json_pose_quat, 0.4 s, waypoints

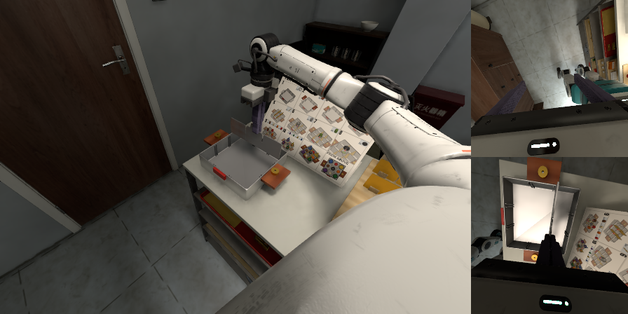R 548 -421 170, -1 1 -100, 21 -98 -1, 3. L 302 322 496, 0 0 -100, 0 -100 0, 128. Base. Head -34 45. Camera 138 -46 575, 59 -40 -70, -57 -82 0
{"right": {"position": [0.548, -0.421, 0.170], "rotation": [0.004, -0.995, -0.104, 0.007], "gripper": 0.003}, "left": {"position": [0.302, 0.322, 0.496], "rotation": [0.000, -1.000, -0.001, -0.001], "gripper": 0.128}, "base": [0.000, 0.000, 0.000], "head": [-0.602, 0.781]}

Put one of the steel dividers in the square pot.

{"right": {"position": [0.566, -0.422, 0.163], "rotation": [0.001, -0.994, -0.105, 0.000], "gripper": 0.000}, "left": {"position": [0.301, 0.322, 0.496], "rotation": [0.000, -1.000, -0.001, 0.000]}, "head": [-0.600, 0.780]}
